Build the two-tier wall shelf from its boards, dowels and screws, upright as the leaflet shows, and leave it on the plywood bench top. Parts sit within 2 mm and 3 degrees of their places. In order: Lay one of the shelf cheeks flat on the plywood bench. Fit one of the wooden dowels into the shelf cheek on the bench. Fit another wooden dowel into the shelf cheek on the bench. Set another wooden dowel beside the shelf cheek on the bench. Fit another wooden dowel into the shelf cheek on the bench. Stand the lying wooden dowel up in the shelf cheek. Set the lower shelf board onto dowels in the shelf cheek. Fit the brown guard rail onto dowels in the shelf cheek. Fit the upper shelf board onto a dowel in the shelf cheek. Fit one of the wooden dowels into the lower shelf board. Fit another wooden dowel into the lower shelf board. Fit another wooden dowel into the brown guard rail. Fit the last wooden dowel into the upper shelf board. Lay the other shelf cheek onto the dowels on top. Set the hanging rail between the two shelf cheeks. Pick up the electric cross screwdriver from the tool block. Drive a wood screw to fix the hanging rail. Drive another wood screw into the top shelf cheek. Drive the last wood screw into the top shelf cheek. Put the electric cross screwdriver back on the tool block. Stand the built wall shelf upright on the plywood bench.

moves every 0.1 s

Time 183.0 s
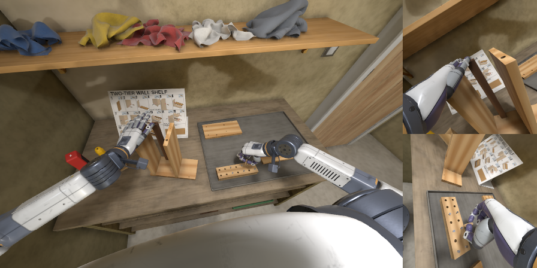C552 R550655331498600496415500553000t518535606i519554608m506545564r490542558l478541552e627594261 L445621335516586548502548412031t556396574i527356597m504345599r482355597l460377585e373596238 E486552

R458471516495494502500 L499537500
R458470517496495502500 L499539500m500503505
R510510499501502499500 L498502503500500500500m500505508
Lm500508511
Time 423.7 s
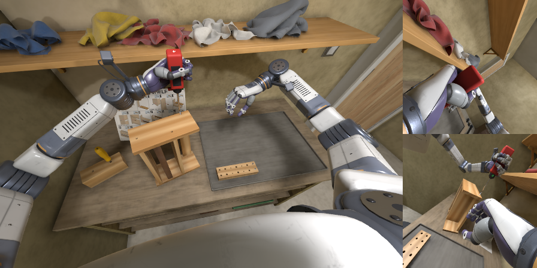C552 R536607362467590471410461479030t515524624i521569625m504569626r488570622l472572609e603585312 L492555353598491483484511402000t520459618i521446620m506457618r489458611l473440610e389586278 E486552

hold
hold
hold
hold
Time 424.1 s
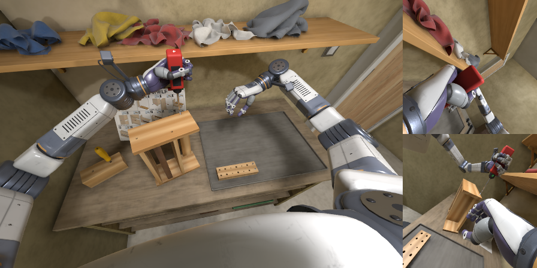C552 R536607362467590471410461479030t515524624i521569625m504569626r488570622l472572609e603585312 L492555353598491483484511402000t520459618i521446620m506457618r489458611l473440610e389586278 E486552

hold
hold
hold
hold
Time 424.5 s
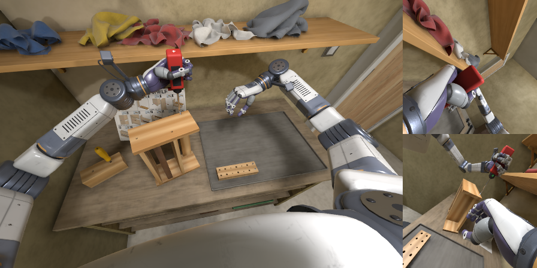C552 R536607362467590471410461479030t515524624i521569625m504569626r488570622l472572609e603585312 L492555353598491483484511402000t520459618i521446620m506457618r489458611l473440610e389586278 E486552

hold
hold
hold
hold
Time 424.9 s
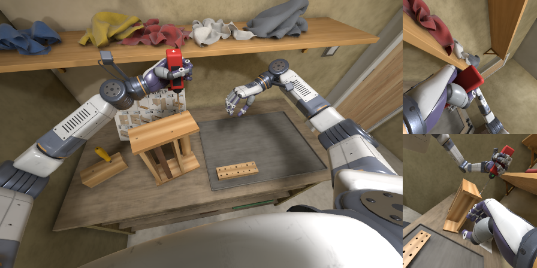C552 R536607362467590471410461479030t515524624i521569625m504569626r488570622l472572609e603585312 L492555353598491483484511402000t520459618i521446620m506457618r489458611l473440610e389586278 E486552

hold
hold
hold
hold
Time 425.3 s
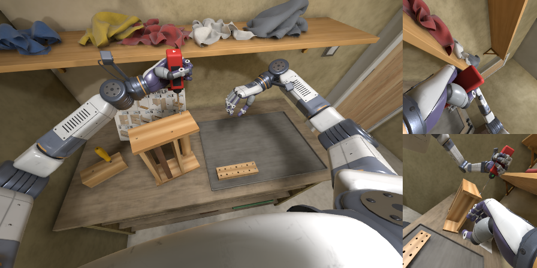C552 R536607362467590471410461479030t515524624i521569625m504569626r488570622l472572609e603585312 L492555353598491483484511402000t520459618i521446620m506457618r489458611l473440610e389586278 E486552

hold
L500512504
hold
L501511504
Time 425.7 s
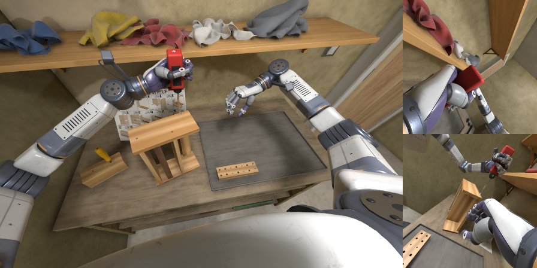C552 R536607362467590471410461479030t515524624i521569625m504569626r488570622l472572609e603585312 L492555353598491483484511402000t520459618i521446620m506457618r489458611l473440610e389586279 E486552

hold
L501511503
L501511503
hold
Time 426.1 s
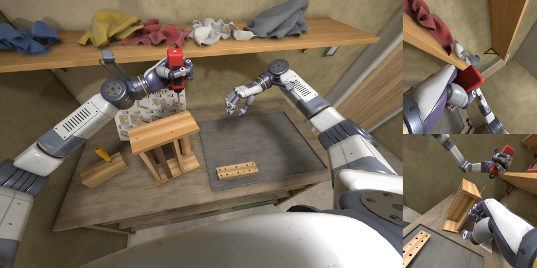C552 R536607362467590471410461479030t515524624i521569625m504569626r488570622l472572609e603585312 L492555354598491483484510402000t520459618i521446620m506457618r489458611l473440610e389585279 E486552

L501511503
L502511503
hold
hold
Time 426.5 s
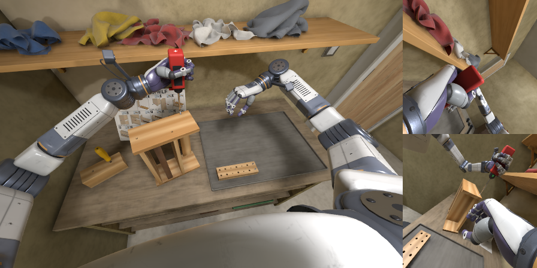C552 R536607362467590471410461479030t515524624i521569625m504569626r488570622l472572609e603585312 L493555354598492483484510402000t520459618i521446620m506457618r489458611l473440610e389585279 E486552

L501512503
hold
L501510502
hold
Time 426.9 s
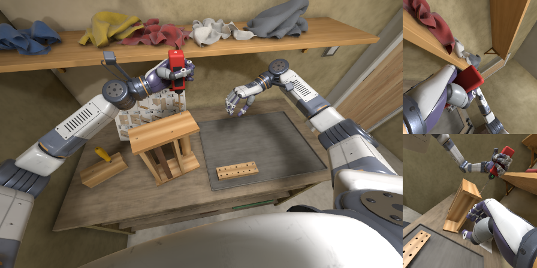C552 R536607362467590471410461479030t515524624i521569625m504569626r488570622l472572609e603585312 L493555354598491483484510402000t520459618i521446620m506457618r489459611l472440610e390586279 E486552

R500501502
L500510503
hold
hold
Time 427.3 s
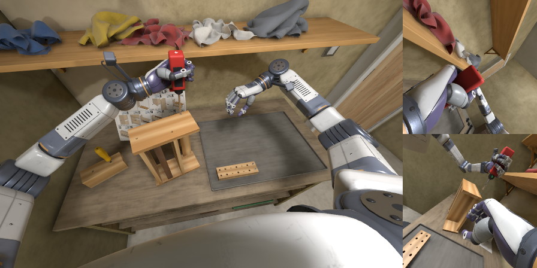C552 R536607362467590471410461479030t515524624i521569625m504569626r488570622l472572609e603585312 L493556354598491483484509402000t520459618i521446620m506457618r489459611l472440610e390586279 E486552

L501509502
hold
hold
hold
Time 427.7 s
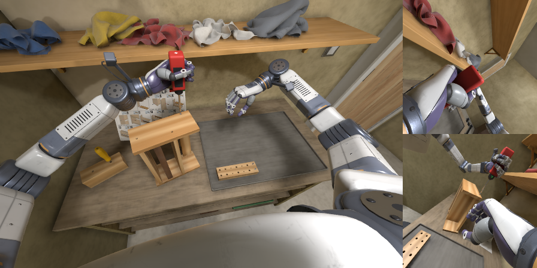C552 R536607362467590471410461479030t515524624i521569625m504569626r488570622l472572609e604585312 L493556354598491483484509402000t520459618i521446620m506457618r489459611l472440610e390586278 E486552

hold
hold
hold
hold
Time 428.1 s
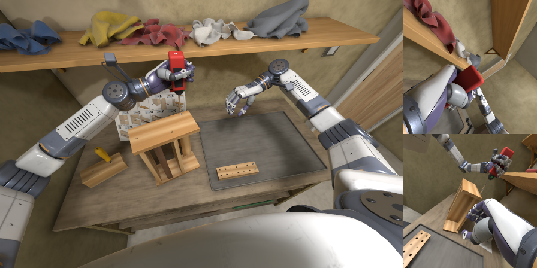C552 R536607362467590471410461479030t515524624i521569625m504569626r488570622l472572609e604585312 L493556354598491483484509402000t520459618i521446620m506457618r489459611l472440610e390586278 E486552

hold
hold
hold
hold
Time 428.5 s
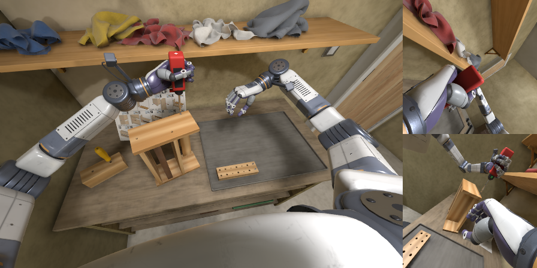C552 R536607362467590471410461479030t515524624i521569625m504569626r488570622l472572609e604585312 L493556354598491483484509402000t520459618i521446620m506457618r489459611l472440610e390586278 E486552

hold
hold
hold
hold
